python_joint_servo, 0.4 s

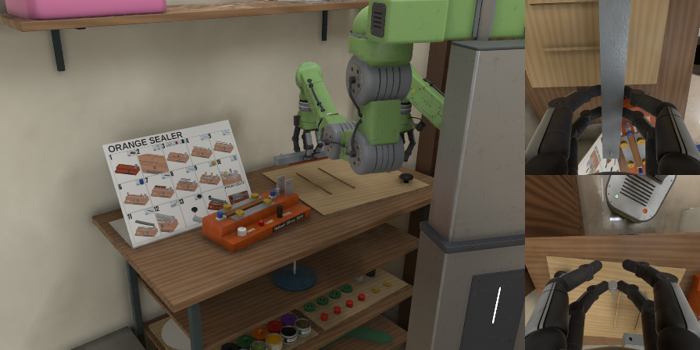R joints -25 -26 90 54 106 164 16, 423 -34 163, 0 -1 -100, -42 91 -1, 28, tips 18 -22 147, 18 22 147, -18 13 148, -18 -13 148. L joints 4 -5 74 49 105 165 116, 520 232 161, 0 -1 -100, -97 -26 0, 23, tips 18 19 146, 18 -20 146, -18 -20 146, -18 19 146. Torso joints 709. Base. Camera -944 655 716, 91 -17 -38, -19 -98 -1
right.servo_j([-0.439, -0.460, 1.572, 0.949, 1.847, 2.857, 0.278])
right.gripper.move(0.028)
right.move_thumb(0.018, -0.022, 0.147)
right.move_index(0.018, 0.022, 0.147)
right.move_middle(-0.018, 0.013, 0.148)
right.move_ring(-0.018, -0.013, 0.148)
left.servo_j([0.073, -0.086, 1.288, 0.863, 1.834, 2.878, 2.017])
left.gripper.move(0.023)
left.move_thumb(0.018, 0.019, 0.146)
left.move_index(0.018, -0.020, 0.146)
left.move_middle(-0.018, -0.020, 0.146)
left.move_ring(-0.018, 0.019, 0.146)
torso.move(0.709)
base.move(0.000, 0.000, 0.000)

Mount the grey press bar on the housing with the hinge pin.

right.servo_j([-0.453, -0.463, 1.577, 0.949, 1.839, 2.861, 0.287])
right.move_middle(-0.018, -0.005, 0.141)
right.move_ring(-0.018, 0.005, 0.140)
left.servo_j([0.084, -0.098, 1.299, 0.866, 1.838, 2.879, 2.007])
left.gripper.move(0.008)
left.move_thumb(0.018, -0.015, 0.127)
left.move_index(0.018, 0.026, 0.115)
left.move_middle(-0.018, 0.027, 0.114)
left.move_ring(-0.018, -0.027, 0.116)
base.move(-0.006, 0.016, 0.065)
